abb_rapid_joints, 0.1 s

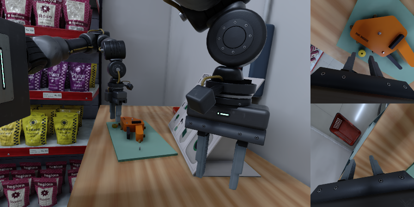R joints 114 4 -120 67 -73 32 93, 618 -111 116, 0 0 -100, -86 51 0, 42. L joints 129 64 -130 139 -75 8 20, 350 394 55, 0 0 -100, 64 -77 0, 38. Torso joints 625. Base. Camera 503 -383 281, 2 98 -19, 100 -1 7
T_ROB_R: MoveAbsJ [113.7,4.1,-119.5,67.5,-73.4,32.5,92.8], vmax, fine, tool0;
T_ROB_R: g_MoveTo 41.9;
T_ROB_L: MoveAbsJ [129.1,63.7,-129.8,139.0,-75.2,7.9,20.0], vmax, fine, tool0;
T_ROB_L: g_MoveTo 38.4;
Set_torso [624.8];
Set_base [0.0,0.0,0.0];

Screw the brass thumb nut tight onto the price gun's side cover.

T_ROB_R: MoveAbsJ [113.8,4.3,-119.4,67.8,-73.4,32.3,92.9], vmax, fine, tool0;
T_ROB_L: MoveAbsJ [128.5,63.9,-130.0,139.3,-74.9,7.1,20.8], vmax, fine, tool0;
